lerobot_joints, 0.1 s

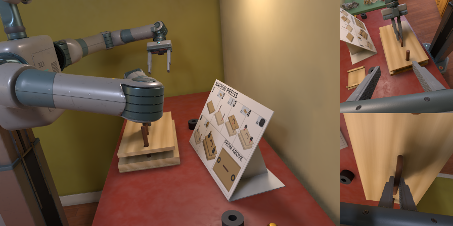R joints 80 19 -96 122 -111 60 17, 430 111 115, 0 47 -88, -100 0 0, 13. L joints 90 75 -85 97 134 -85 -78, 509 373 283, -12 -69 -72, -98 17 0, 85. Torso joints 750. Base. Camera 557 -965 565, -2 93 -36, 99 -3 -14
{"right_j1.pos": 80.0, "right_j2.pos": 18.7, "right_j3.pos": -96.2, "right_j4.pos": 122.3, "right_j5.pos": -110.8, "right_j6.pos": 60.1, "right_j7.pos": 16.7, "right_grip.pos": 11, "left_j1.pos": 89.8, "left_j2.pos": 74.9, "left_j3.pos": -85.5, "left_j4.pos": 97.2, "left_j5.pos": 133.6, "left_j6.pos": -84.6, "left_j7.pos": -78.2, "left_grip.pos": 67, "t1.pos": 749.5, "forward.pos": 0.0, "left.pos": 0.0, "turn_left.pos": 0.0}

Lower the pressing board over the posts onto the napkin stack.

{"right_j1.pos": 79.5, "right_j2.pos": 18.9, "right_j3.pos": -96.6, "right_j4.pos": 122.2, "right_j5.pos": -111.4, "right_j6.pos": 59.7, "right_j7.pos": 16.4, "right_grip.pos": 0, "left_j1.pos": 89.8, "left_j2.pos": 75.0, "left_j3.pos": -85.4, "left_j4.pos": 97.3, "left_j5.pos": 133.6, "left_j6.pos": -84.6, "left_j7.pos": -78.2, "left_grip.pos": 67, "t1.pos": 749.7, "forward.pos": 0.1, "left.pos": -0.1, "turn_left.pos": 0.0}
